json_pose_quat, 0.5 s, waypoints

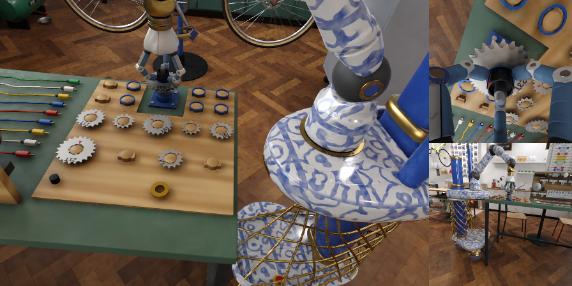R 476 -232 938, 0 0 -100, 19 98 0, 36, tips 0 -26 132, 22 13 132, -23 13 133. Base. Camera 460 484 1401, -15 -69 -71, -99 13 8
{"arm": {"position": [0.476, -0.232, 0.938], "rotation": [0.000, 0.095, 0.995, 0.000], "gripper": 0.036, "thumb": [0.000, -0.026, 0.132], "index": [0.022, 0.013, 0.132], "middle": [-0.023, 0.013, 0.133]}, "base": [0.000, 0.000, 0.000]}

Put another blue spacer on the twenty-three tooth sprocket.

{"arm": {"position": [0.478, -0.232, 0.933], "rotation": [0.001, 0.095, 0.995, -0.001], "gripper": 0.021, "thumb": [0.000, -0.023, 0.130], "index": [0.017, 0.010, 0.130], "middle": [-0.019, 0.010, 0.131]}}
